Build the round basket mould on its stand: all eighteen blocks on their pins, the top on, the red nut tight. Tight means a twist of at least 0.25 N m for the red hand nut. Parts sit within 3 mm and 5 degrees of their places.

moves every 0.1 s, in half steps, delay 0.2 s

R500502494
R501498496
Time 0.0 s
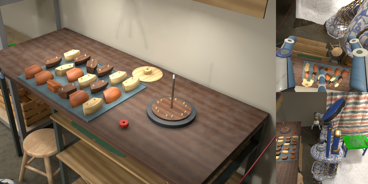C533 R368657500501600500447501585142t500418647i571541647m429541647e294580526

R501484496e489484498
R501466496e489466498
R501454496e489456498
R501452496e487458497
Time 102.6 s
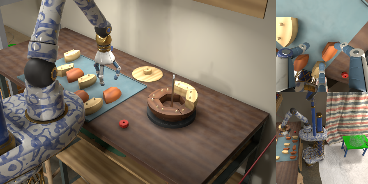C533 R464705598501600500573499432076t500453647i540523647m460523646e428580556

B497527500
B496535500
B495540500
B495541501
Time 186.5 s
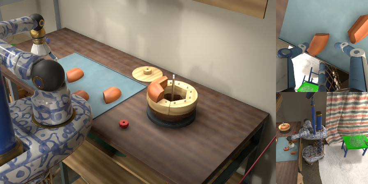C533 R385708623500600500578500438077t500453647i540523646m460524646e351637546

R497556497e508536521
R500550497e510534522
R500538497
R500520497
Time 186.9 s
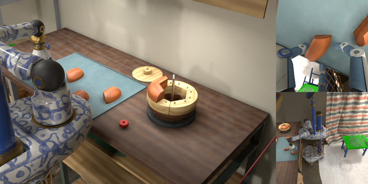C533 R384717623500600500577500437077t500453647i540523646m460524646e350641547

R498508499
hold
hold
Rt500503500i498499500m502499500
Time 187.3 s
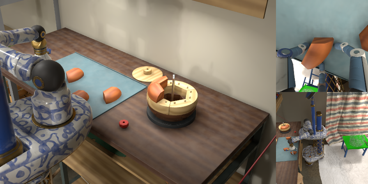C533 R384722623500600500577500437078t500453647i540523646m460524646e350644547

Rt500508500i496498500m504497500
Rt500505500
Rt500499500i496498500m504497500
Ri496497500m500500501
Ri496497500
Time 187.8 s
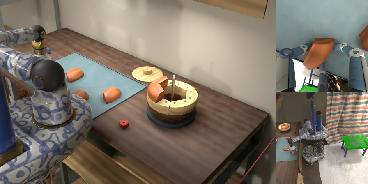C533 R384722623500600500577500437070t500458647i537522646m462522646e350644547

Rt500502500i499499500m501499500
Rt500509499i493496498m509495498
Rt500515497i486492496m517491495
Rt500517496i481489494m520489494
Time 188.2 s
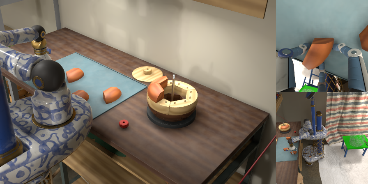C533 R384722623500600500577500437069t500455647i534520647m463521647e350644547

Rt500517496i484488494m514489495
Rt500520495i487487495m512486496
R500496497t500519495i490486495m509486496
R498486496
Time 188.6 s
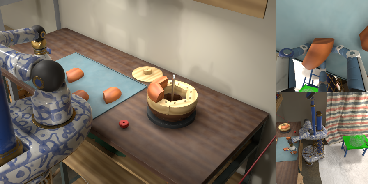C533 R384722623500600500577500437057t500457647i527520645m473520645e350644547

R498470499i491485496m509485496
R501448498
R510430498e512470513
R529434494500498500500i492485496m508486496e515476519
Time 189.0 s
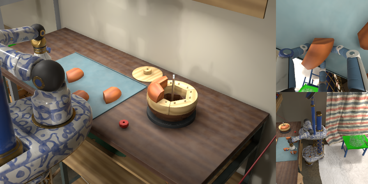C533 R384719623500600500577500437057t500457647i526519645m472519645e350642547

R556452494500494500500
R589466493500486500500
R614474488498478499500i493485495m507485496
R628476485498464499500e554478563
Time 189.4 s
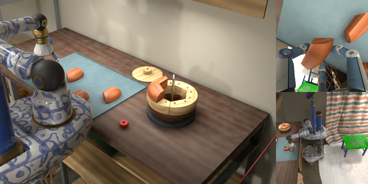C533 R390707622500600501579500438057t500456647i527518645m472519645e352636548

R634476484500454500500i494484495m506485496e561482567
R635476483501446498500e571480571
R635476483500442497500e580476570
R632476480498440499500i495485496m505486496e587476568
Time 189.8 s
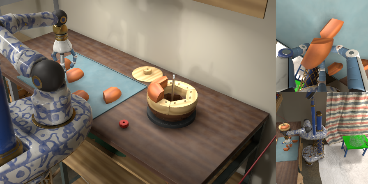C533 R416701620500600501591500458057t500455647i527517645m472518645e360630557

R632476477498440499500e595480568
R634476474498440499500e600480562
R630476473500440500500m504486497e610478557
R630476470500440500500e614480549
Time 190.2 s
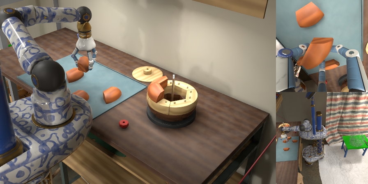C533 R444697616500600501600500499057t500455647i527517645m472517645e375624568

R630474468500440497500e617482542
R630474465500440497500e618486535
R628474463500440500500e625488527
R625476461500440500500e627490519
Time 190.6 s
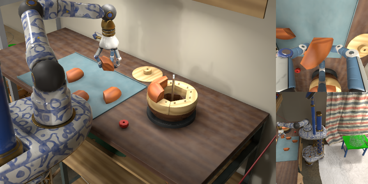C533 R468692611500600501593500536057t500455647i527517645m472517645e395618576

R626476456500440500500e627494510
R624478452500440497500e631498503
R624482452500442497500e629506496
R623488451500446500500e632514489
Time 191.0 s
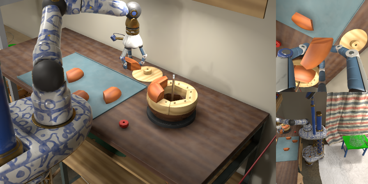C533 R499686602500600501566500575057t500455647i527517645m472517646e418613579

R620496448500454500500e633522482
R610502450501466498500e622528477
R598502455501476498500e610534475
R577502464501486498500
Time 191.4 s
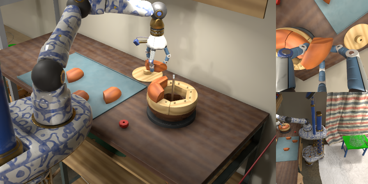C533 R525684592500600500533500594057t500455647i527517645m472517646e443613576

R554504472
R531504482
R516502490
R507502495
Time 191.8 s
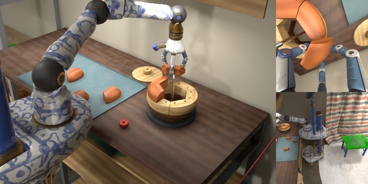C533 R542684585500600500521500598057t500455647i527517645m472517646e459616571

R501500496
hold
hold
hold
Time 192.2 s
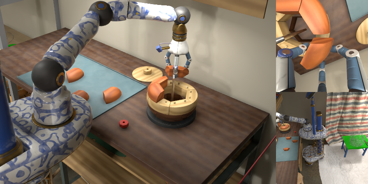C533 R545684584500600500522500598057t500455647i527517645m472517646e462617570

hold
hold
hold
R494498498
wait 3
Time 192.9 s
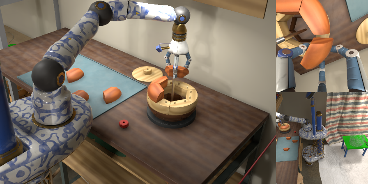C533 R545684584501600500522499598057t500455647i527517645m472517646e462617570

R496514499497498500500
R493526502496496499500
R494534500
R495536496
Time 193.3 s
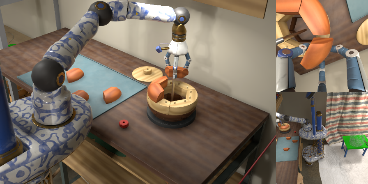C533 R545686584500600499521501598057t500455647i527517645m472517646e462617571

R497532492
R495528490e514532505
R495520493
R495516496
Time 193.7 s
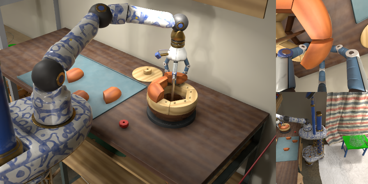C533 R544693584501600499520501598057t500455647i527517645m472517646e461620572

R497512497
R497510497
R497506497
hold
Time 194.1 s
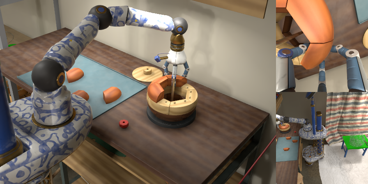C533 R544696583501600498520501598057t500455647i527517645m472517646e461622573

hold
Rt500511498i497494499m503495499
Rt500501500i500500501m501500500
Rt500499500i501500500m499500500
Rt500499500i502500500m498500500
Rt500498500i502500500m497500500
Rt500498500i503501500m497501500
Rt500495500i511505500m490505500
Rt500497500i512505501m490505501
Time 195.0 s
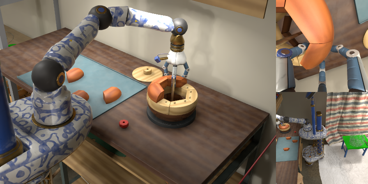C533 R544697583501600499520501598062t500452647i528518645m470518646e461622573

Rt500499500
Rt500503500
Rt500504500
Rt500504500
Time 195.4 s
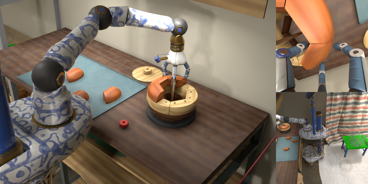C533 R544697583501600498520501598079t500448647i539523646m460523647e461622573

R498492499
R498478499
R496460499
R492442501
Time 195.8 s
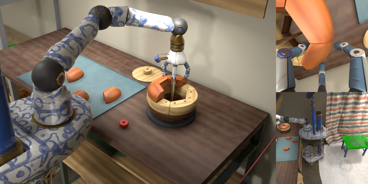C533 R544696583501600498520501598078t500452647i540523647m459524647e461622573

R478442507500502500500
R460456518500504500500e479496508
R436476534500512500500e457502521
R411490550500524500500e435504528
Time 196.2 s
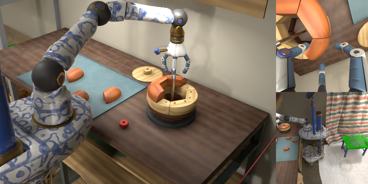C533 R542686584501600499521501598078t500453647i540523647m459524647e459617572

R393498555500540500500e421504529
R385502558500556500500e414512528
R383508557501568498500e412518527
R383520554501570498500e414526523
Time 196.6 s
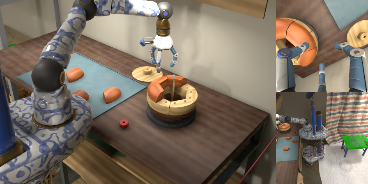C533 R526683594501600499537501593078t500453647i540523647m459524647e443614577

R381528550500572500500e418532518
R380530549500572500500e419536514
R380528546500572500500e418538508
R378530545503572500500e421538502
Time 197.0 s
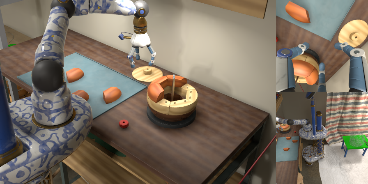C533 R502687606501600499577499564078t500453647i540523647m459524647e421616581

R377532543503572500500e423538496
R374530541502574501500e427538492
R375530536502572501500e431536487
R373530535503572500500e434538484
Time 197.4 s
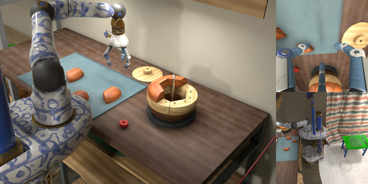C533 R476693616501600500598499518078t500453647i540523647m459524647e400622580

R373530532503572500500e435540480
R373530532502568501500e443540480
R380530528502556501500e455534482
R394526524502540501500e466528484
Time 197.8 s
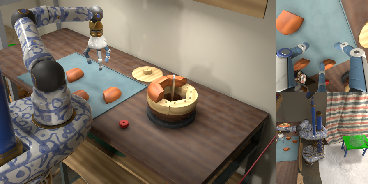C533 R450699624501600500594499467078t500453647i540523647m459524647e381629574

R412524518502524501500
R436524513500512500500
R458522508500506500500
R478516504
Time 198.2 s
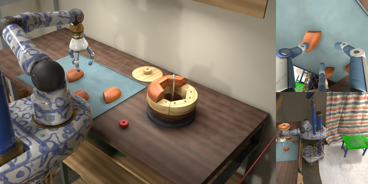C533 R428704630501600500580500440078t500453647i540523647m459524647e370634568

R490510499
R494504498
R497502497
hold
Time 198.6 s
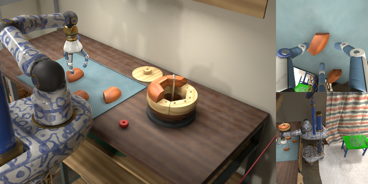C533 R422708631501600500578499438078t500453647i540523647m459524647e368636567

hold
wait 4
R501500498
hold
hold
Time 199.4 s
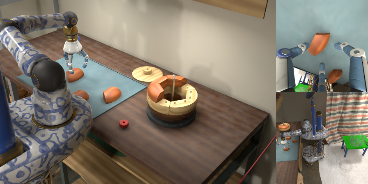C533 R422708631501600500578500438078t500453647i540523647m459524647e368636566

hold
R497518497
R497534497502500501500e515528519
R498550499
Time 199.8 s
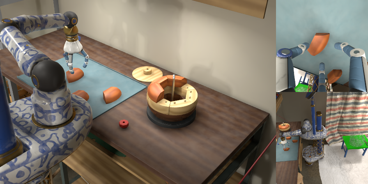C533 R422708631501600500578500438078t500453647i540523647m459524647e368636567

R500556497
R500550497
R497536497
R498520496
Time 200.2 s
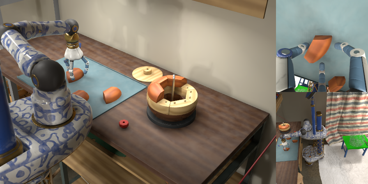C533 R422718631500600501578500438078t500453647i540523647m459524647e368640568

R500508497
hold
hold
hold
Rt500503500i498498500m502499500
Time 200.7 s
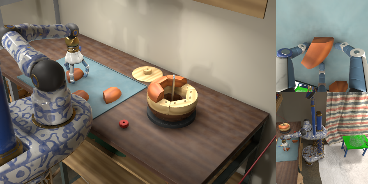C533 R422722632500600501578500438078t500453647i540523647m459524647e369642568

Rt500508500i496497500m507496500
Rt500505500m504497500
Rt500498500i496498500m504497500
Rt500501500i499500500m501499500
Rt500508498i491495498m509495498
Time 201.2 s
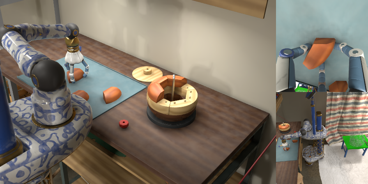C533 R422722632500600501578500438069t500458647i538521647m463521647e368642568

Rt500516497i484491496m516491496
Rt500518496i480488494m520488493
Ri484488495m515489495
R498498499t500518496i487487495m510489496
R498496499t500517496i489486496
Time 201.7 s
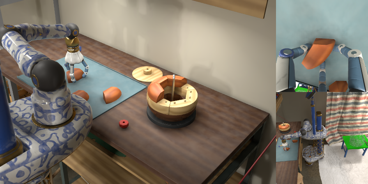C533 R422722632500600501578500438060t500458646i531521646m471520645e368642568

R498486499m508488497
R498472496i489485495e514500512
R501448496
R507432495i490484495m508488496
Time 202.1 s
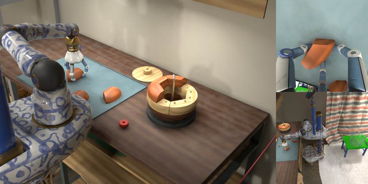C533 R422721632500600501578500438059t500458646i530521646m472519645e369642568

R526434491
R550448485500498500500
R581460481500494500500m507488497e553488536
R606466473498490499500e571490546
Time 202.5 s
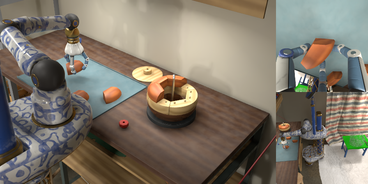C533 R425709631500600501578501438059t500457647i531520646m472518645e369636567

R621470471498482499500i491485496m506488497e581490550
R624470468500478500500e590486550
R625470466500474500500e598484546
R625470464498472499500i492484495m505488497e602488542
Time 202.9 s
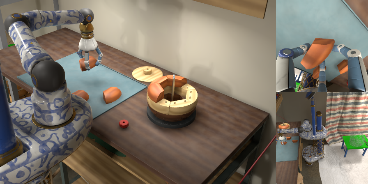C533 R445701626500600501583500444059t500457647i531520646m472518645e379631573

R624470462498470499500e609488537
R624470462500470500500e610488530
R621470460500472500500e615490524
R623468457501472498500t500520495i493485496m504488497e617492518
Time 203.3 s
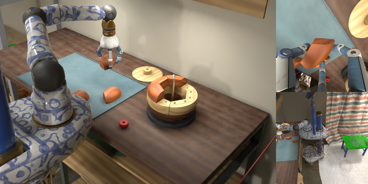C533 R468696620500600500591500459060t500456647i531519646m472518645e396627580

R620470454501472498500e618494511
R619470453500470500500e621496502
R617472449498470499500m503488497e624500495
R617474449501472498500e625502488
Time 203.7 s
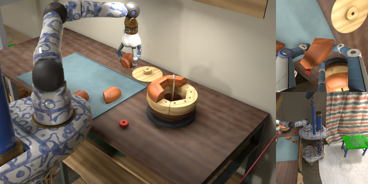C533 R497689611500600501598500481060t500456647i531518645m471517645e417623583

R618482444501472498500e628508479
R617494440501472498500e630516473
R615500439500470500500e628526463
R614500437500472500500
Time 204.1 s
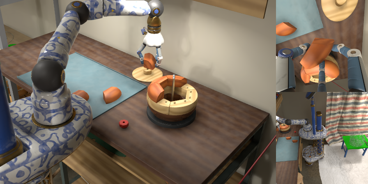C533 R522683600500600500600500502060t500456647i531518645m471517645e440621581

R612500433501474498500
R606500431501478498500
R586500426501484498500
R565502424501490498500e580528442
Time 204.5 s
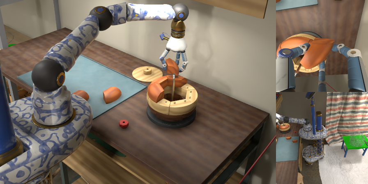C533 R546683587500600500598501522060t500456647i531518645m471517645e464623571

R537502434m502488498e549524463
R516504445500498497500
R503502463
R499502477
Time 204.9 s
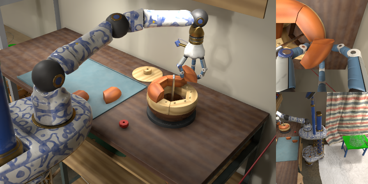C533 R561683573500600500595500531060t500456647i531518645m471517645e479626561

R499500489500500500500
R498500493
hold
hold
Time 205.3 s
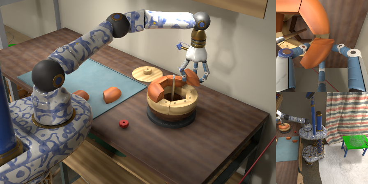C533 R563684568501600500595499531060t500455647i531518645m471516646e479625561

hold
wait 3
R494500498
hold
hold
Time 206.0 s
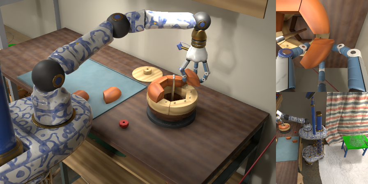C533 R563684568500600500595500531060t500455647i531518645m471516646e479625560

R495500496
hold
hold
R494512500499490502500
R493526505497482503500
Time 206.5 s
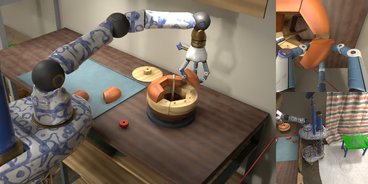C533 R562684568500600500595500531060t500455647i531518645m471516646e479625561

R492536503499486502500
R493538499
R491532495
R491526495
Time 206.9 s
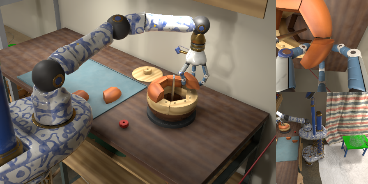C533 R562689569499600499592501539060t500455647i531518645m471516646e479627561

R493520496
R494516498
R496514499
R497512497
